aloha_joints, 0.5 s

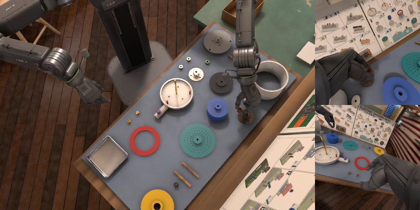R joints 125 77 -122 126 84 -51 53, 460 -237 1039, -7 31 -95, 100 9 -5, 24, tips 12 14 104, 12 65 105, 5 36 62, -8 34 55, -18 33 50. L joints 92 32 -108 65 79 -36 64, 712 173 947, 8 -37 -93, -98 -22 0, 5, tips 13 -26 104, 14 -48 106, 5 -38 53, -8 -35 47, -18 -35 43. Torso joints 716. Base. Camera 935 -165 1904, -37 8 -92, 45 89 -11
[1.607, 0.563, -1.888, 1.139, 1.377, -0.629, 1.110, 0.06, 0.013, -0.026, 0.104, 0.014, -0.048, 0.106, 0.005, -0.038, 0.053, -0.008, -0.035, 0.047, -0.018, -0.035, 0.043, 2.180, 1.348, -2.128, 2.195, 1.462, -0.898, 0.924, 0.29, 0.012, 0.014, 0.104, 0.012, 0.065, 0.105, 0.005, 0.036, 0.062, -0.008, 0.034, 0.055, -0.018, 0.033, 0.050, 0.716, 0.000, 0.000, 0.000]

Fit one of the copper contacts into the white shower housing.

[1.596, 0.544, -1.885, 1.110, 1.386, -0.627, 1.097, 0.00, 0.015, -0.038, 0.100, 0.015, -0.036, 0.101, 0.005, -0.038, 0.053, -0.008, -0.035, 0.048, -0.018, -0.034, 0.044, 2.170, 1.340, -2.133, 2.172, 1.472, -0.885, 0.906, 0.29, 0.012, 0.014, 0.104, 0.012, 0.064, 0.105, 0.005, 0.036, 0.062, -0.008, 0.034, 0.055, -0.017, 0.033, 0.049, 0.716, -0.048, 0.043, -0.001]
